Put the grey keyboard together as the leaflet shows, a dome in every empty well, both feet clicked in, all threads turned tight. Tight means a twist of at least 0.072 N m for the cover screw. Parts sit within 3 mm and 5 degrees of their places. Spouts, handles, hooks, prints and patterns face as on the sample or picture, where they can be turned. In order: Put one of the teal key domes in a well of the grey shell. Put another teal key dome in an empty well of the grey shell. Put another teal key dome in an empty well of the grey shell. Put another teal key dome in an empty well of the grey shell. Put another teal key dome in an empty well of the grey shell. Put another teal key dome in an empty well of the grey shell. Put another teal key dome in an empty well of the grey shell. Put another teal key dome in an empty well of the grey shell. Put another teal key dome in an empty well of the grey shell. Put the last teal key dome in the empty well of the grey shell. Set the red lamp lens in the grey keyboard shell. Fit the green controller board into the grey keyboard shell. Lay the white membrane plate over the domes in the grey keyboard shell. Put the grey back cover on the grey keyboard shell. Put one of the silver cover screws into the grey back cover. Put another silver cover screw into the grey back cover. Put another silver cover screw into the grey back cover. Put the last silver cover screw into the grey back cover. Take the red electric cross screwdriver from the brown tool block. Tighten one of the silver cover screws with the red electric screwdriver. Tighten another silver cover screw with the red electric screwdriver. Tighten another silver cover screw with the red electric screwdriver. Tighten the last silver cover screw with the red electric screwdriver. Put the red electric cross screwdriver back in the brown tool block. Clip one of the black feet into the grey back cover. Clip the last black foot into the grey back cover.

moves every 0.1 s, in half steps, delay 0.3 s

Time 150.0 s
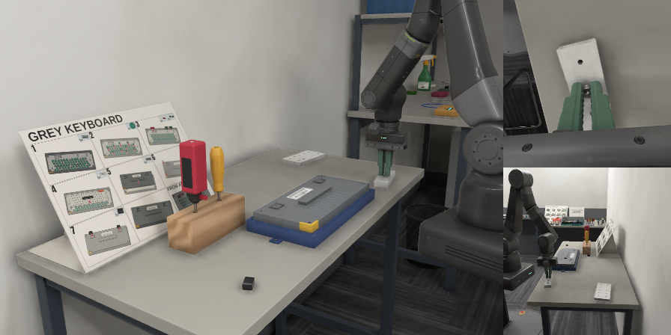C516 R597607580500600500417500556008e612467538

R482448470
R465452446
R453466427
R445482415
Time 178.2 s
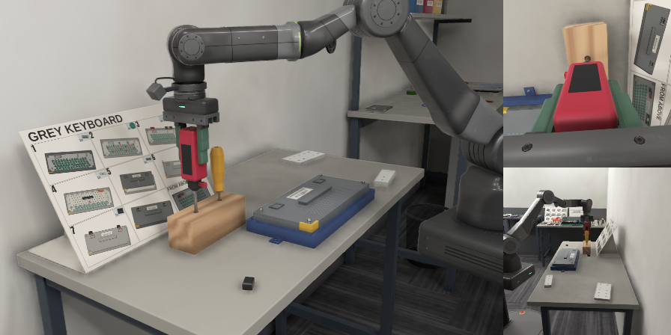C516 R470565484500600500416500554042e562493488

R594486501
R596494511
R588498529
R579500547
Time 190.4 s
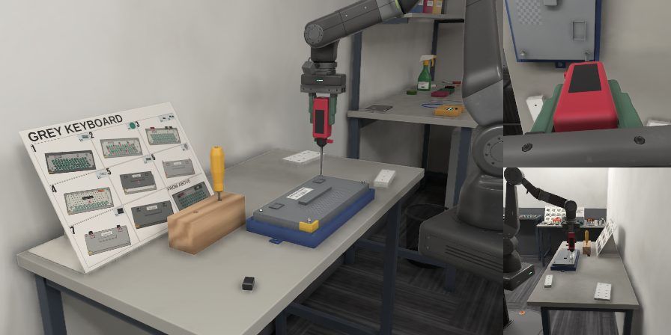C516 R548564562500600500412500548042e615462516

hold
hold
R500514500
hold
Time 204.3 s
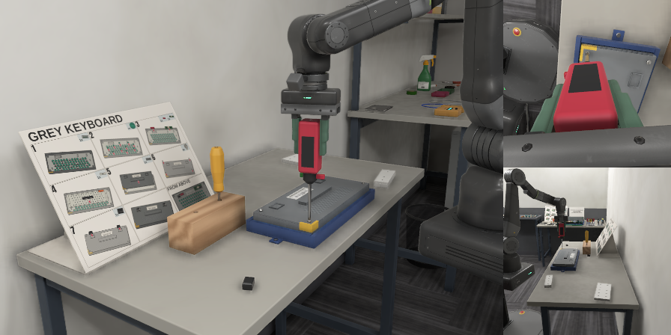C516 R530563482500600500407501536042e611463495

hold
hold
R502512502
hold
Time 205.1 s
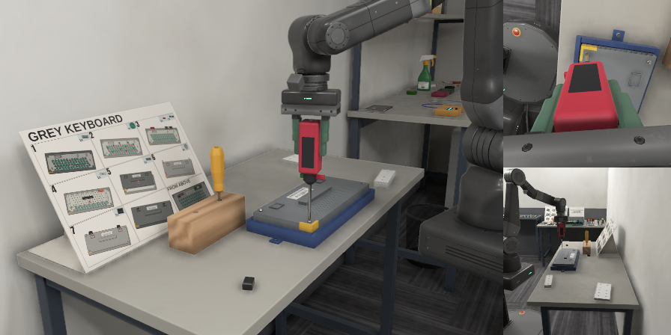C516 R530564482500600500407500536042e612463495

hold
hold
hold
R500514502
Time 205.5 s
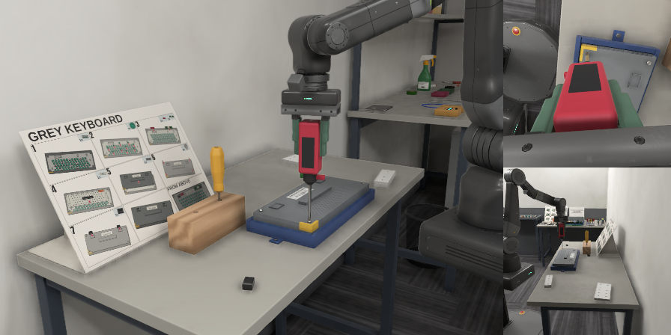C516 R530564482500600500406500535042e611463495

hold
hold
R502508502500496500500
R502504502500490500500
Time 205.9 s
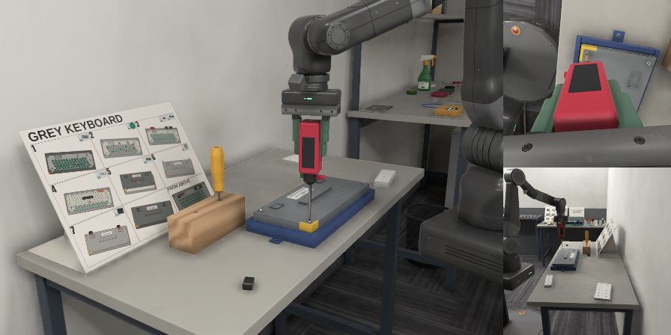C516 R530564482500600500406500534042e611463495

R502500502500490500500
R502494502
R502488502
R502482502
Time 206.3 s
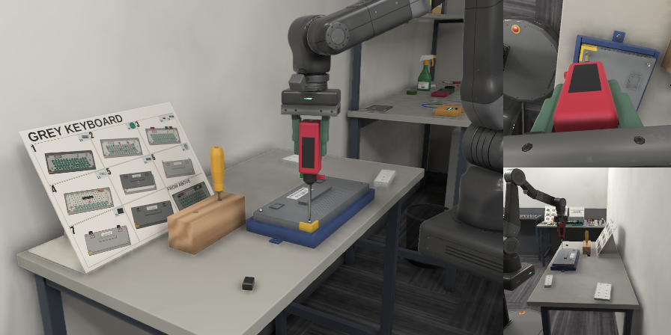C516 R530564482500600500405500531042e612463495

R502486500
hold
hold
R502498502
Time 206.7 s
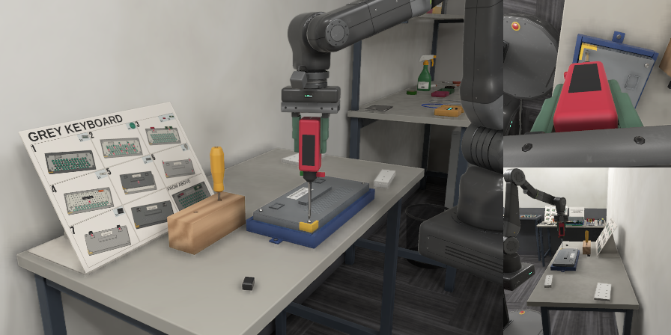C516 R530562482500600500404500529042e612463496

R500494502
R488480502500502500500
R470466502500506500500
R442466505500508500500
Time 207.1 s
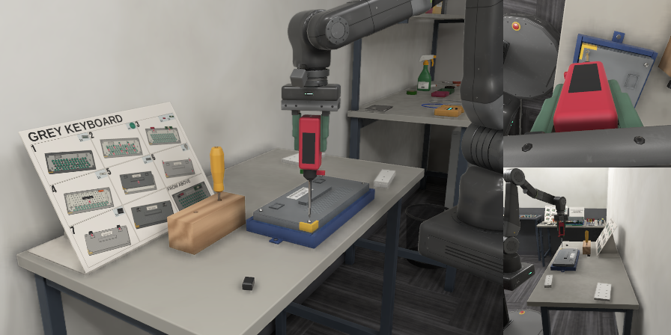C516 R530561482500600500404500529042e613463496

R418474505500510500500
R404482505500512500500
R400488505500514502500
R402494505500514502500
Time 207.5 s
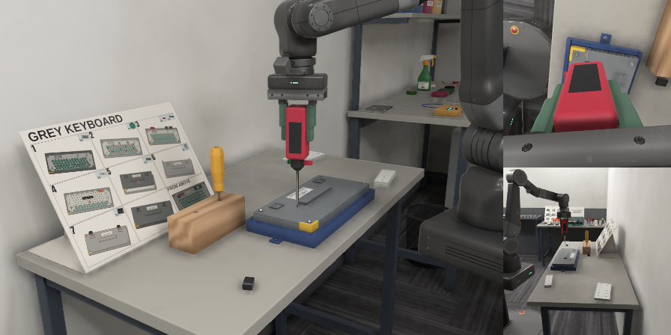C516 R521555482501600500406501533042e609464495

R402496505500514502500
R402498505500514502500
R402500505500514502500
R404502505500512500500
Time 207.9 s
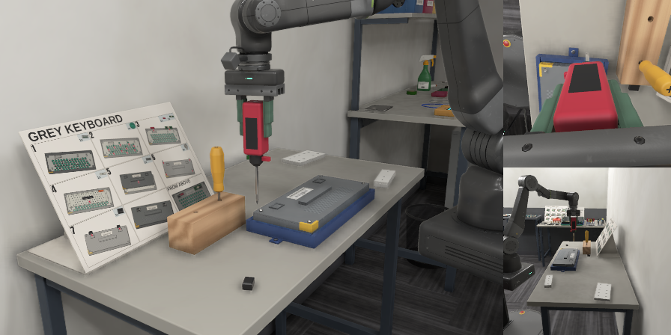C516 R500554483501600500409501542042e592471492

R410502505500512500500
R430504503500508502500
R452504501500506502500
R478500500
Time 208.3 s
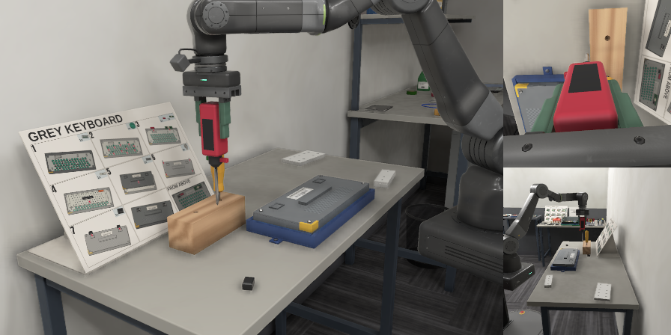C516 R479554484501600500414501551042e573483490

hold
hold
hold
hold
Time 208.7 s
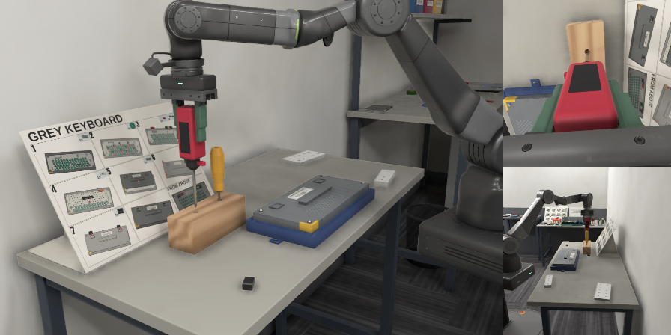C516 R469556484501600500416501554042e562493489

hold
R502496498
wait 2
R504496500
hold
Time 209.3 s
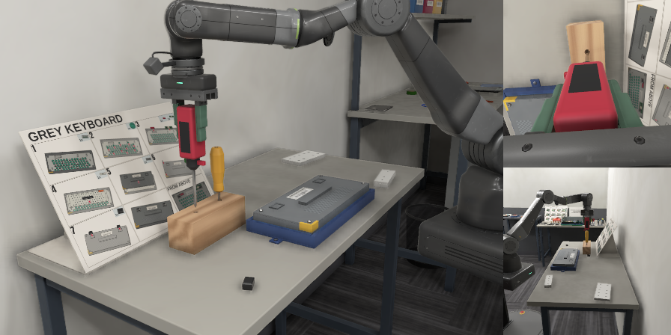C516 R469555484500600500416500554042e562493488

R504500500
R502506498
R502512498502500500500
R502520500
R502528500
R502536500
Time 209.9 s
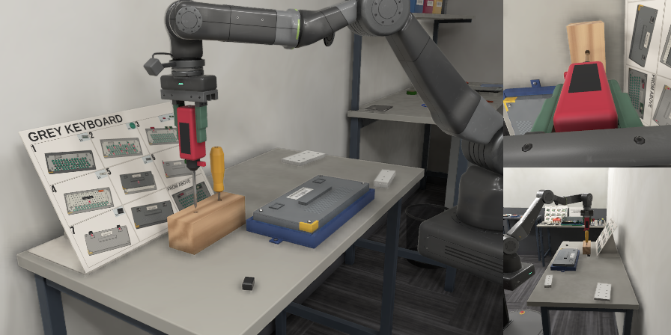C516 R469556484500600500416500554042e562493488

R504542500
R504548500
R504546500
R502538500
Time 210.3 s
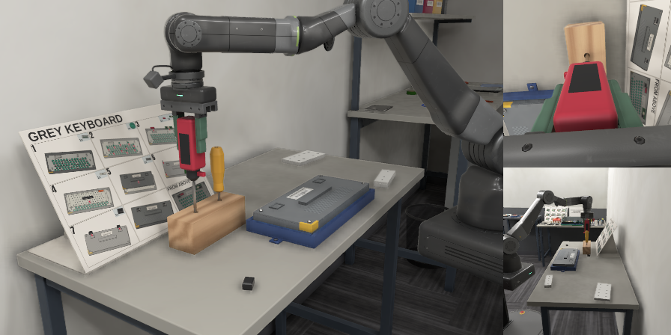C516 R469562484500600501416500554042e561494488

R502522500
R502508500
hold
hold
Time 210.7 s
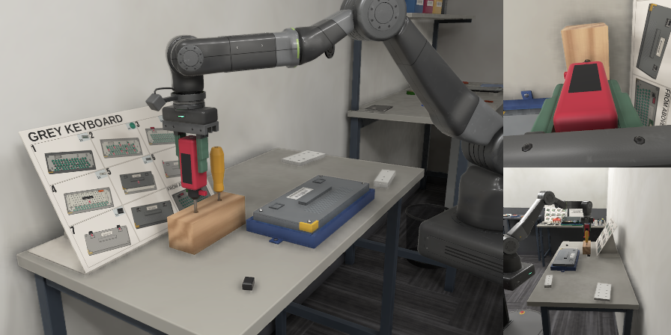C516 R469572484500600501416500554042e560495488

R504498500498500500516
hold
hold
hold
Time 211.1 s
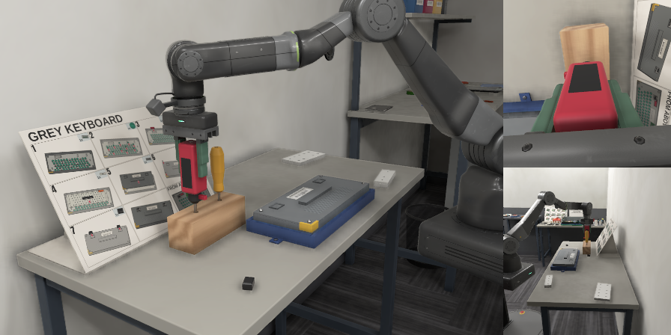C516 R469574484501600501416500554042e560496488

hold
R502498500
hold
hold
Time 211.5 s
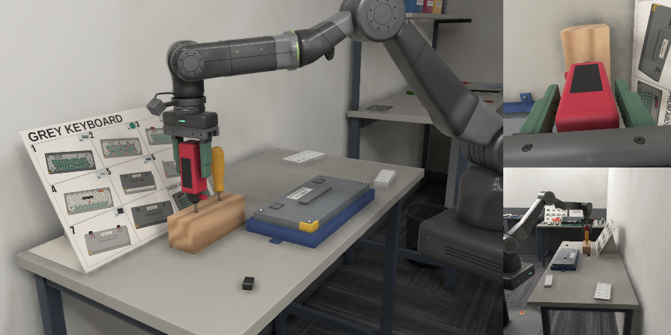C516 R469574484501600500416500554058e560496488

R502484500
R502470500
R504452500
R504440502
R502424502
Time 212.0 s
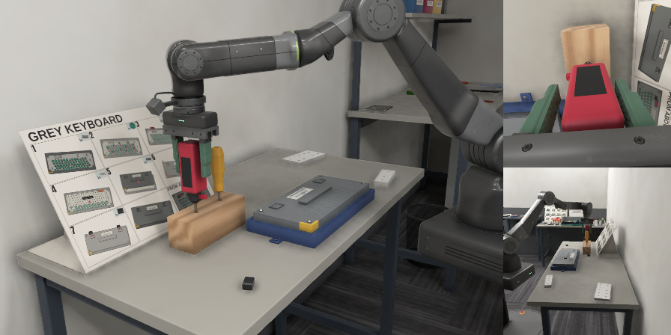C516 R469573484501600500416501554058e560496488

R506420494
R524436464500496500500
R543458431500492500472
R555478413502488500500
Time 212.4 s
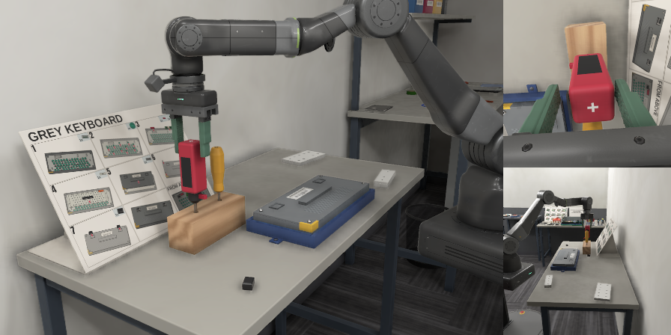C516 R469561484501600500416500554058e562494488

R559488409500488500500
R559498407500488500500
R559506407500486500500
R555526413498486500500
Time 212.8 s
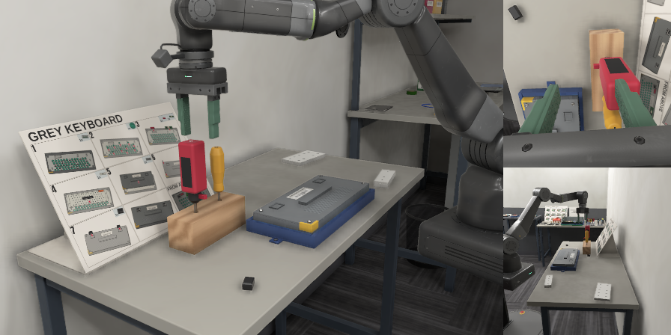C516 R477551472500600501413500550058e568488483

R549548421498486500500
R541572435500486500500
R533588448500486500500
R526596464498486500500
